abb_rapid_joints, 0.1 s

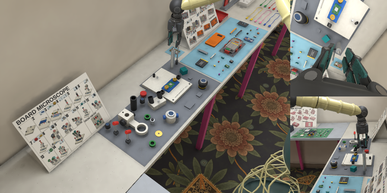R joints 140 49 17 82 -52 -68 -69, 777 -588 218, 0 1 -100, 96 -27 0, 35. Torso joints 578. Camera 677 793 1204, 13 -67 -73, -98 -20 0
MoveAbsJ [139.9,49.0,17.4,82.3,-52.4,-68.1,-68.9], vmax, fine, tool0;
g_MoveTo 34.9;
Set_torso [578.4];

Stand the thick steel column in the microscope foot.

MoveAbsJ [138.7,49.8,18.1,80.9,-53.3,-68.6,-70.6], vmax, fine, tool0;
